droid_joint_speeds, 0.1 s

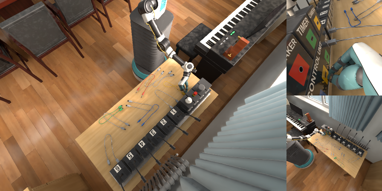R joints 40 4 41 -63 -65 159, 645 -421 50, 73 -40 -56, -48 -88 0, 0, tips 15 41 124, 17 52 126, 6 43 68, -10 41 61, -22 40 55. Torso joints 325. Base. Camera 603 -1019 1199, -20 28 -94, 81 58 0

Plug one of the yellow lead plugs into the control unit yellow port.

[-0.21, 0.07, 0.36, 0.14, 0.24, -0.31, 0.99, 0.000, 0.000, 0.000, 0.000, 0.000, 0.000, 0.000, 0.000, 0.000, 0.000, 0.000, 0.000, 0.000, 0.000, 0.000, 0.000, 0.000, 0.000, 0.00]
